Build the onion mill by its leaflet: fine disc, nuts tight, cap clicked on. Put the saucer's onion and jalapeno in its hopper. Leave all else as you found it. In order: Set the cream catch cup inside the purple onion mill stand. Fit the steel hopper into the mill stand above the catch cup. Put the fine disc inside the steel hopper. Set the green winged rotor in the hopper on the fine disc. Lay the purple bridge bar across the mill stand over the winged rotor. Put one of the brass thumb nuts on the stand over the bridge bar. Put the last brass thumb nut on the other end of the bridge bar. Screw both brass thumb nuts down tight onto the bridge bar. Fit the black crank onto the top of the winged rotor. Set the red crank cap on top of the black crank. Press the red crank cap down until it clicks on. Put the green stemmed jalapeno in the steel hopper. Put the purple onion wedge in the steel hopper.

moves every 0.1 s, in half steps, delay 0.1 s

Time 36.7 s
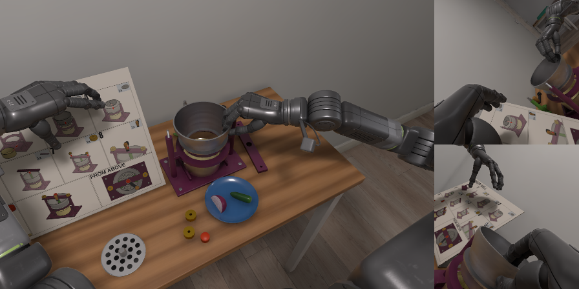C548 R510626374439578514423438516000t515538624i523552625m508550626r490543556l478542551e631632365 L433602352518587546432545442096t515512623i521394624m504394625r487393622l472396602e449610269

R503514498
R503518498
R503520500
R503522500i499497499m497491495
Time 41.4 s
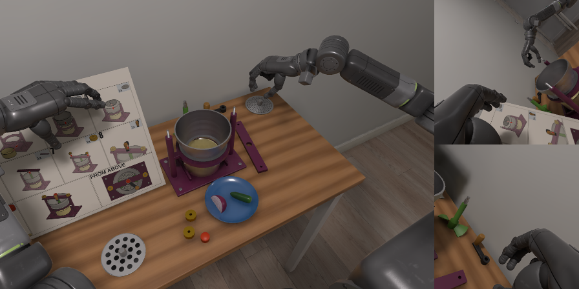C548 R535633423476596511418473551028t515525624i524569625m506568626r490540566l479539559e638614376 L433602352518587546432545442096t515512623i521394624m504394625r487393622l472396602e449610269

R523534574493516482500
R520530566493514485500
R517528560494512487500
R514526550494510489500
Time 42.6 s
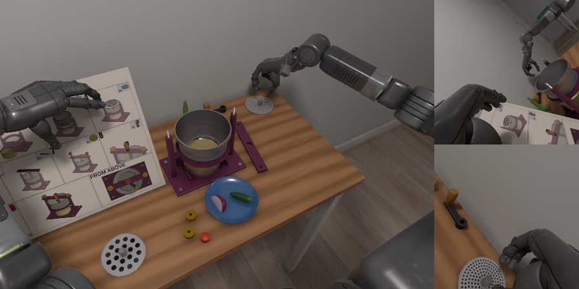C548 R541649444493600505424491564028t515525624i524569625m506568626r490540566l479539559e625612378 L433602352518587546432545442096t515512623i521394624m504394625r487393622l472396602e449610269

hold
R503506500
R503518500
R503530500
R500534500
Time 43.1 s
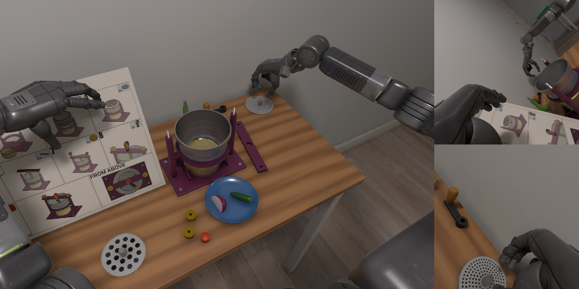C548 R542651444493600505424491564028t515525624i524569625m506568626r490540566l479539559e625612378 L433602352518587546432545442096t515512623i521394624m504394625r487393622l472396602e449610269

R500536500
R500538500t500503500i500498500m500497500
R500532500t500505500i500496500m500495500
R501524502t500505500i500496500m500495500
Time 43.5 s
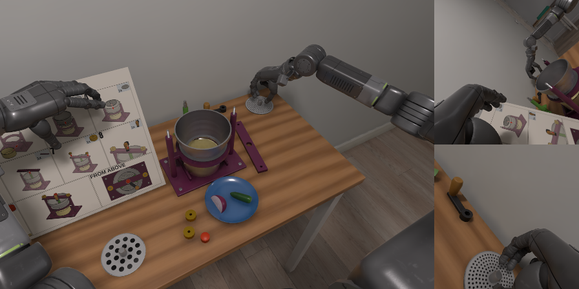C548 R541658444493600505424491564027t515526624i524568625m506567626r490540566l479539559e624615377 L433602352518587546432545442096t515512623i521394624m504394625r487393622l472396602e449610269

R500512500t500505500i500496500m500494500e498498501
Rt500504500i500496500m500494500
Rt500504500i500496500m500494500
Rt500505500i500495500m500494500
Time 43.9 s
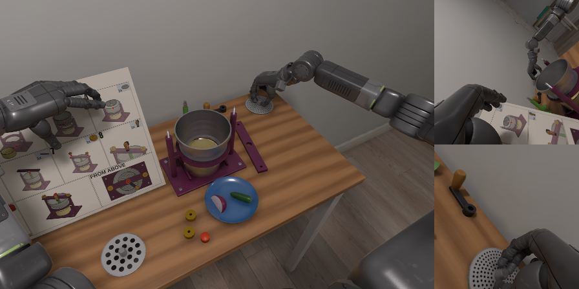C548 R541662444493600505424491564014t515532624i524563625m506560626r490540566l479539559e623616377 L433602352518587546432545442096t515512623i521394624m504394625r487393622l472396602e449610269

Rt500503500i500495500m500494499
Rt500500499i499497500m500500499
Rt500508498i499498499m500497498r500500499
R503496500t501514495i499496498m500494497r500500497l500500498
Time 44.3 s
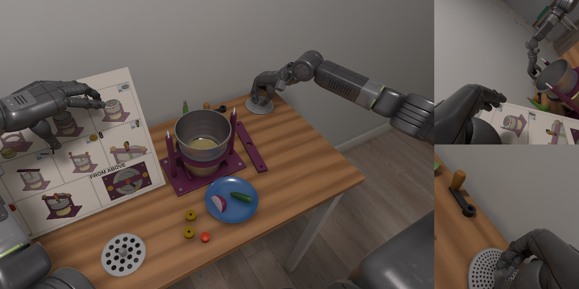C548 R541661444493600505424491564010t515533625i524559626m506556626r490540566l479539559e623616377 L433602352518587546432545442096t515512623i521394624m504394625r487393622l472396602e449610269

R503490500t501516495i499495498m500493497
R502478499t501512496i499495498m500494497r500500497l501500497
R500464497t501511497r500500497
R501456494r500500497l501501498
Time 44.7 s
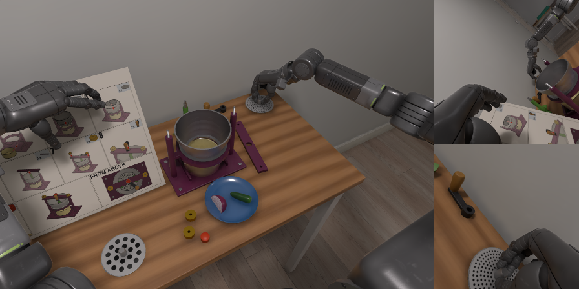C548 R541660445493600505424491564007t515535624i524559625m507556625r490540563l479539557e623615377 L433602352518587546432545442096t515512623i521394624m504394625r487393622l472396602e449610269

R499452493r500500497l500500498
R496450488t501514495i499494498m499493497r500500497l500500498
R489446483t501515495i498493498l500500498
R486442476t501516495m499492497r500501498l500501498
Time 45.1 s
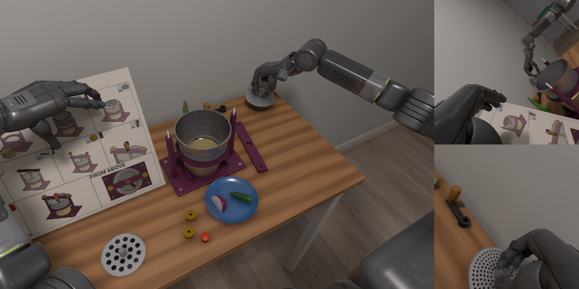C548 R540651443493600505424491564007t516535624i524559625m506555625r491540559l479539554e625613378 L434602352518587546432545442096t515512623i521394624m504394625r487393622l472396602e449610269

R482436471
R481430469i499492497r499501499l500501499
R481426469
R479428468r499501499l500501499
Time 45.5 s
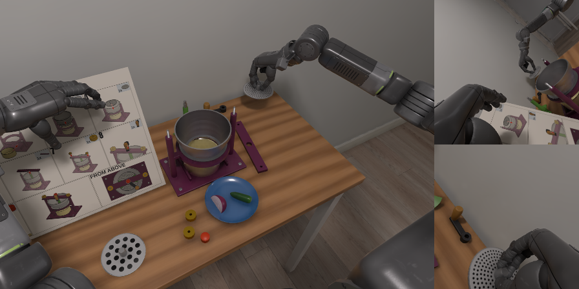C548 R536639438493600506424491564006t516536624i524560625m506555626r490541557l479541552e624609380 L433602352518587546432545442096t515512623i521394624m504394625r487393622l472396602e449610269

R479428468
R477426462
R474426457t500515495m500494497r500502499
R465426446
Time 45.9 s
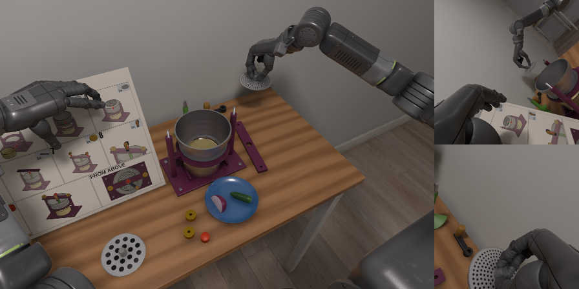C548 R532626431493600506424491564006t516536624i524560625m506554625r490541556l478541551e622605381 L433602352518587546432545442096t515512623i521394624m504394625r487393622l472396602e449610269

R457430437e468468508
R451434426
R446446420
R442462411
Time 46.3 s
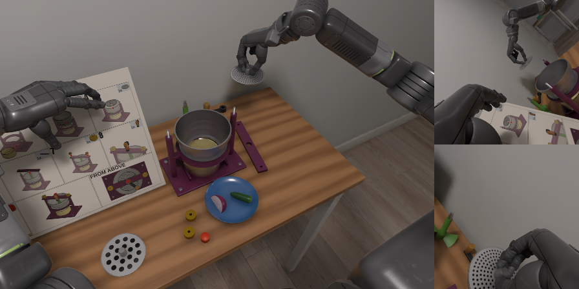C548 R525614421493600506424491564006t516536624i524560625m506554625r490543556l478541551e616599383 L433602352518587546432545442096t515512623i521394624m504394625r487393622l472396602e449610269

R437478405
R434494402
R433504400
R433514400
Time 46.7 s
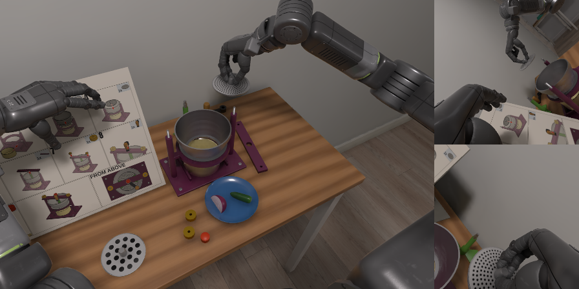C548 R511610401493600506424491564006t516536624i524560625m506554625r490543556l478541551e606598382 L433602352518587546432545442096t515512623i521394624m504394625r487393622l472396602e449610269

R435518403
R443518415e441504481
R455516431
R470516452
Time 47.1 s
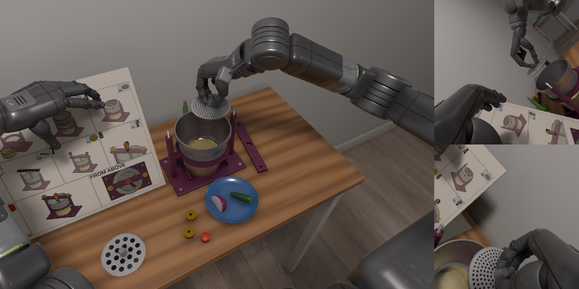C548 R498614384493600505424491564006t516536624i524560625m506554625r490543556l478541551e593599378 L433602352518587546432545442096t515512623i521394624m504394625r487393622l472396602e449610269

R481516467
R489522480500500500500
R496526488
R499528496
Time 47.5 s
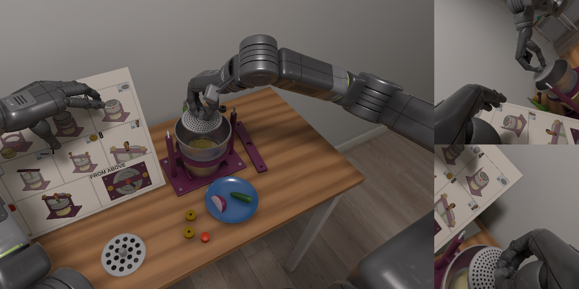C548 R494618378493600506424491564006t516536624i524560625m506554625r490543556l478541551e588601376 L433602352518587546432545442096t515512623i521394624m504394625r487393622l472396602e449610269

R503522498
R503512500
hold
hold
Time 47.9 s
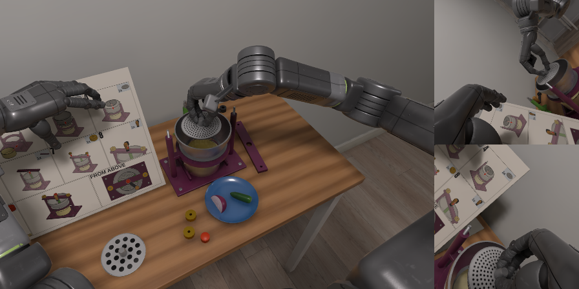C548 R494622378493600506424491564006t516536624i524560625m506554625r490543556l478541551e589604375 L433602352518587546432545442096t515512623i521394624m504394625r487393622l472396602e449610269

hold
R506510498503500500500
R508524497
R508538497504500499500
R506540498
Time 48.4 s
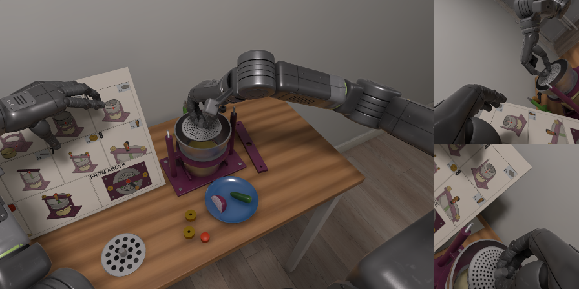C548 R494624377494600507424491564006t516536624i524560625m506554625r490543556l478541551e590605375 L433602352518587546432545442096t515512623i521394624m504394625r487393622l472396602e449610269

R506548498
R504552499
R504546499
R503538500e506512495
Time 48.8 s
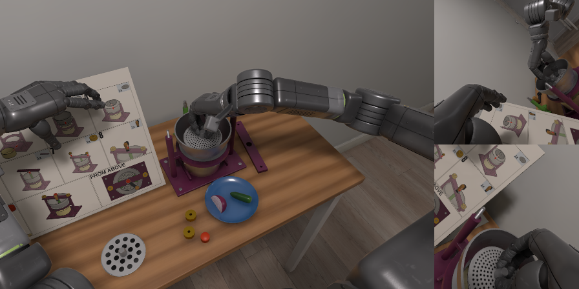C548 R495634377494600508424490564006t516536624i524560625m506554625r490543556l478541551e591610374 L433602352518587546432545442096t515512623i521394624m504394625r487393622l472396602e449610269

R503528500
R503524500
R503522498
R503518498
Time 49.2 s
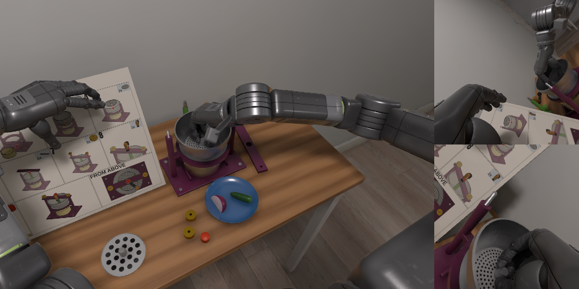C548 R495641377494599508424490564006t516536624i524560625m506554625r490543556l478541551e593613373 L433602352518587546432545442096t515512623i521394624m504394625r487393622l472396602e449610269

R502510499
hold
hold
hold
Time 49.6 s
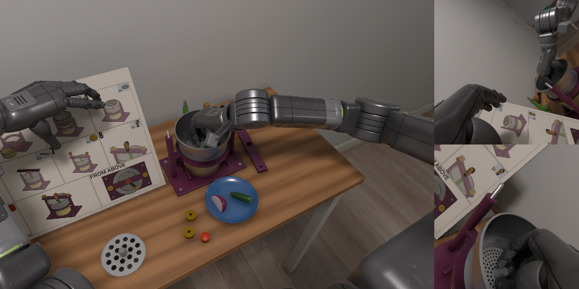C548 R495643377494600508424490564006t516536624i524560625m506554625r490543556l478541551e593614372 L433602352518587546432545442096t515512623i521394624m504394625r487393622l472396602e449610269

R503498500500502500500t500507498i499496499m500497499
Rt501500500i500499500m500499500
R504498499500504500500t500499500i500501500m500501500
Rt500499500i500502500m500502500
R502492499t499499500i500502500m500503500
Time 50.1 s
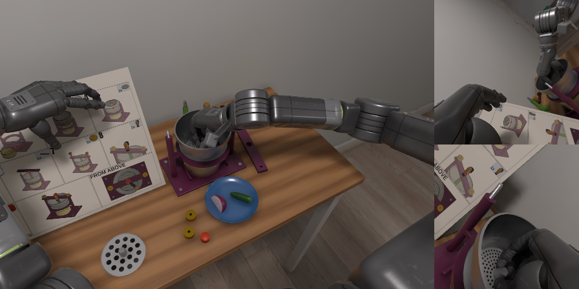C548 R495643377494600508425490565009t516534625i525561626m506555626r490543556l478541551e593614372 L433602352518587546432545442096t515512623i521394624m504394625r487393622l472396602e449610269

R502482499t500498500i500503500m500503500
R502456499t499492500i500508500m500512500r500499504l500500502
R504430499i499507500l500499503
R502402499500498500500i499503500r500498506l501498506
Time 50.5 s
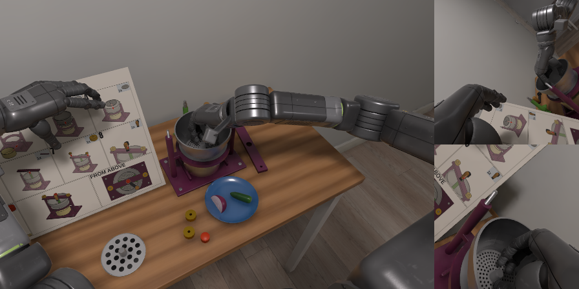C548 R495639377494600508425490566022t515529625i525567626m506564626r490542558l478541552e592613373 L433602352518587546432545442096t515512623i521394624m504394625r487393622l472396602e449610269

R503390500r500500504
R501396507501496502500r500501503l500500503e483440514
R497420518502494503500t500499500r500500502l500500502
R489458544504492505500t500498500i500501500m500501500
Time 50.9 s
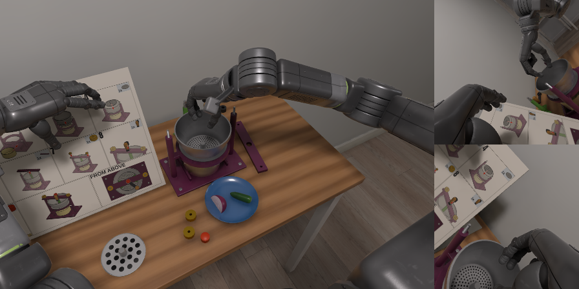C548 R494620378494599508424490564028t515526625i524568626m506568626r490542563l478540558e589604375 L433602352518587546432545442096t515512623i521394624m504394625r487393622l472396602e449610269

R481492569503488508500r500499501
R474522590504486512500t500499500r500499501l500500501
R470532601506484513500r500499501
R470538601506484513500r500499501
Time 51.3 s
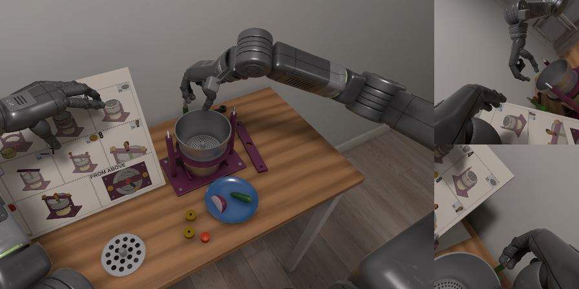C548 R490619392488599510420484558030t515524625i524569626m506569626r490541565l478539559e590601376 L433602352518587546432545442096t515512623i521394624m504394625r487393622l472396602e449610269

R472536594507486512500r500500501
R478538571506490511500
R485536548503494508500
R492536525501496504500
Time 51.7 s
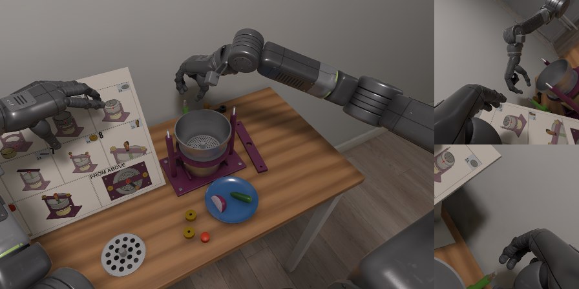C548 R484626408480597512417477550030t515524625i524569626m506569626r490540566l478539559e590603375 L433602352518587546432545442096t515512623i521394624m504394625r487393622l472396602e449610269

R496532511
R501520502
R502508499
hold
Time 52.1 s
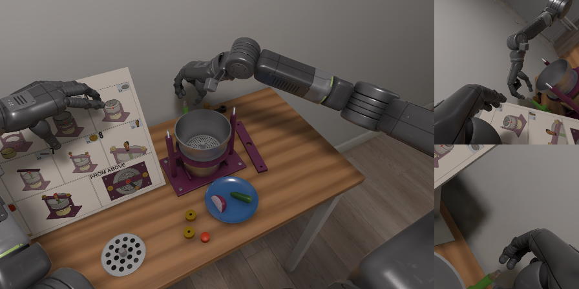C548 R483632411479597512416476549030t515524625i524569626m506569626r490540566l478539559e589606374 L433602352518587546432545442096t515512623i521394624m504394625r487393622l472396602e449610269

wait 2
R502506499
R500516500
R497530502503500500500
R495534504e493506495
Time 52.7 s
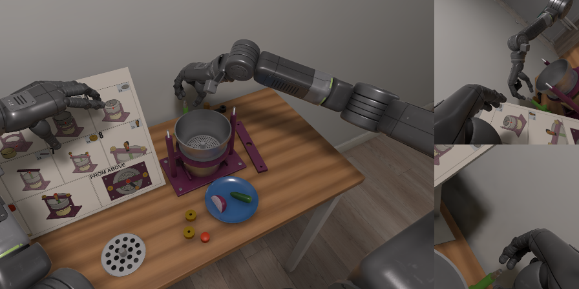C548 R483633411479597512416476549030t515524625i524569626m506569626r490540566l478539559e588606374 L433602352518587546432545442096t515512623i521394624m504394625r487393622l472396602e449610269

R494536505e491508495
R495534504t500504500i500496500m500496500
R495532504t500506500i500494500m500494500
R496524501t500506500i500494500m500494500
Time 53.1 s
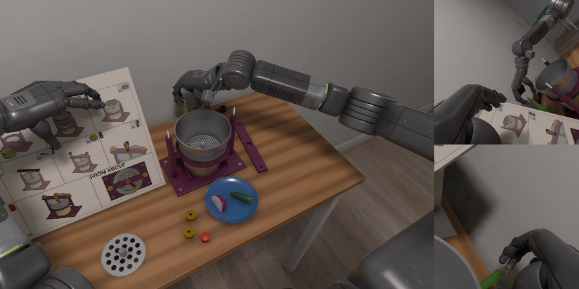C548 R481640412479597513416475549028t515525625i524569626m506568626r490540566l478539559e587608373 L433602352518587546432545442096t515512623i521394624m504394625r487393622l472396602e449610269

R500512500500500500500t500505500i500494500m500494500
Rt500505500i500494500m500494500
Rt500505500i500494500m500493500
Rt500506499i500494499m500493499
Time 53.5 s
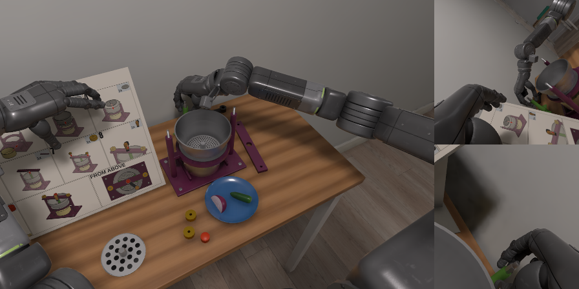C548 R480644412479597513416476549013t515532625i524560626m506560626r490540566l478539559e586610372 L433602352518587546432545442096t515512623i521394624m504394625r487393622l472396602e449610269

Rt500502499i500498499m500498499
R503498500t501508498i499496499m500497498r500500499
Rt501514496i498494498m500495497r500500497l501500498
R502492499t502517494i498492497m499493496
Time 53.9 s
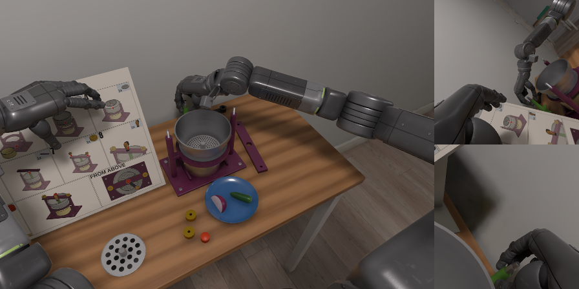C548 R480644412479597513416476549010t515533625i524558626m506557626r490540566l478539559e586610372 L433602352518587546432545442096t515512623i521394624m504394625r487393622l472396602e449610269

R502484499r500500497l501501497
R502468499t502515495r500500497
R503454498r500500497l500500498
R505442493r500500497l500500498
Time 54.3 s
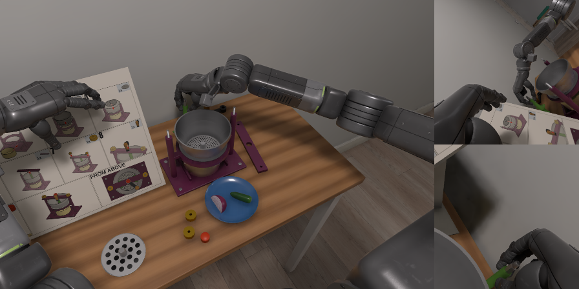C548 R480642412479597513416476549007t515535624i524558626m506556625r490540562l479540556e586609372 L433602352518587546432545442096t515512623i521394624m504394625r487393622l472396602e449610269

R508438488
R510428484m500494498r500501497l500501498
R511418478
R512406473l500501498e503458513
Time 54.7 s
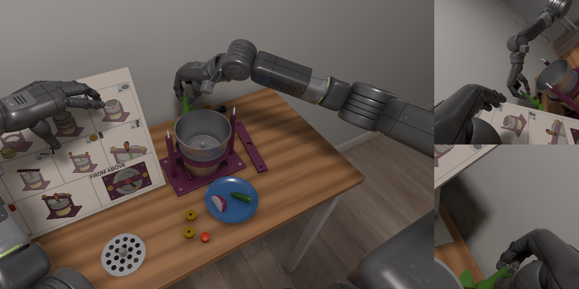C548 R481631410479597513416476549007t515535624i524558625m506556625r490540559l479541554e587605374 L433602352518587546432545442096t515512623i521394624m504394625r487393622l472396602e449610269

R515404470r500501498l500501498e503454513
R518404462e504456512
R521408450e506462511
R529416428r499502499
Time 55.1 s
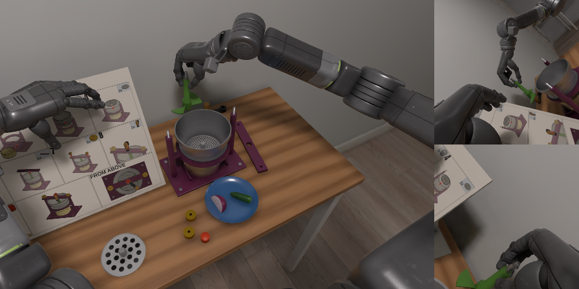C548 R483613405479597513416475549007t515535624i524558625m506556625r490542556l478542551e588597376 L433602352518587546432545442096t515512623i521394624m504394625r487393622l472396602e449610269

R539434408
R546454397
R544474398
R535496419
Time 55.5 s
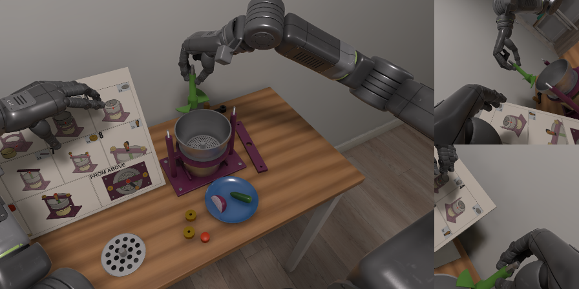C548 R489600389479597513416475549007t515535624i524558625m506556625r490543555l478542551e591593378 L433602352518587546432545442096t515512623i521394624m504394625r487393622l472396602e449610269

R523514446
R513530474
R505540491
R503548498
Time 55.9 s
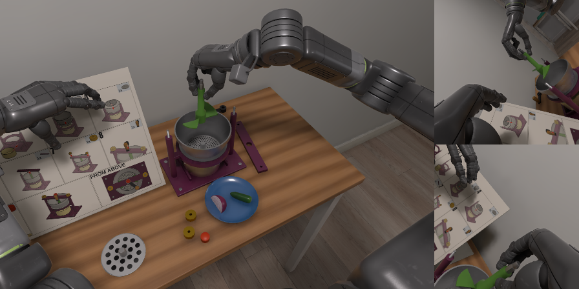C548 R494602377479597513416475549007t515535624i524558625m506556625r490543555l478542551e593596379 L433602352518587546432545442096t515512623i521394624m504394625r487393622l472396602e449610269

R502548499e512524498
R504542499
R504532499
R503520500
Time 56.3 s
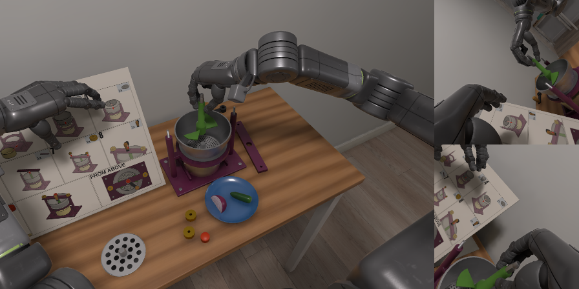C548 R494611377479597513416476549007t515535624i524558625m506556625r490543555l478542551e595601378 L433602352518587546432545442096t515512623i521394624m504394625r487393622l472396602e449610269

R502508499
hold
hold
R504508499499500498500
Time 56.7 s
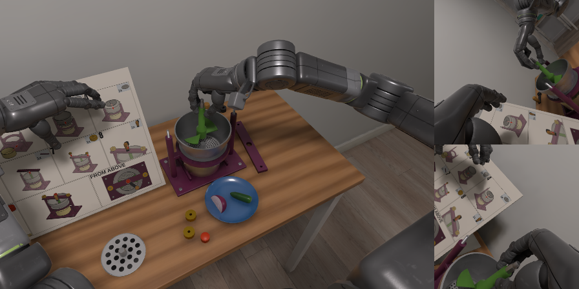C548 R494614377479597513416476549007t515535624i524558625m506556625r490543555l478542551e596603378 L433602352518587546432545442096t515512623i521394624m504394625r487393622l472396602e449610269

R504518499498500497500
R504526499496500495500
R502526499495500497500
R502524499
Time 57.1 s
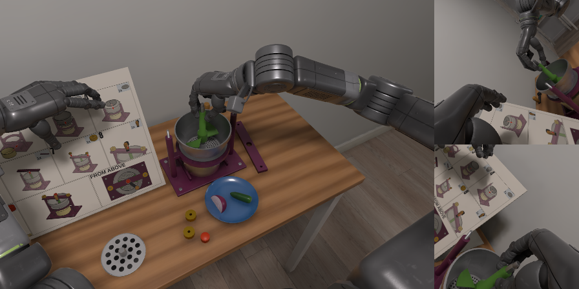C548 R494618377481598511416478549007t515535624i524558625m506556625r490543555l478542551e596604378 L433602352518587546432545442096t515512623i521394624m504394625r487393622l472396602e449610269

R502522499
R504520499
R504520499
R503518498
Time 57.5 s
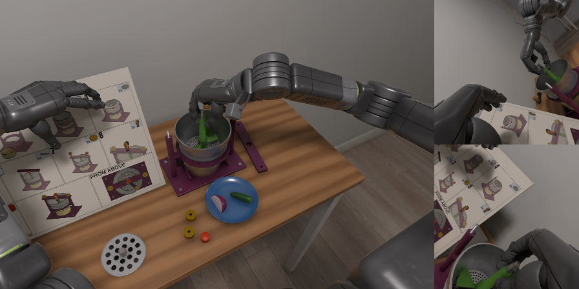C548 R494622377482598510416480550007t515535624i524558625m506556625r490543555l478542551e597607377 L433602352518587546432545442096t515512623i521394624m504394625r487393622l472396602e449610269

R502516499
R502508499
hold
hold
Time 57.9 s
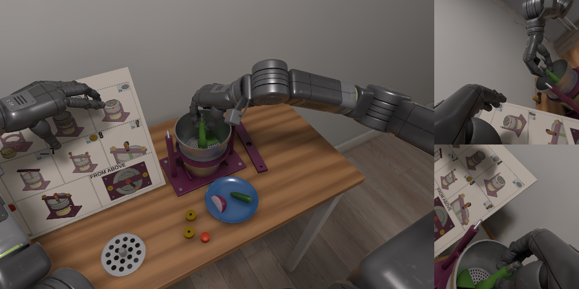C548 R494625377482598510416479550007t515535624i524558625m506556625r490543555l478542551e597609376 L433602352518587546432545442096t515512623i521394624m504394625r487393622l472396602e449610269

hold
hold
R503500500
hold
Rt501514495i498491497m500495498
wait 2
Rt501507498i499496499m500497499
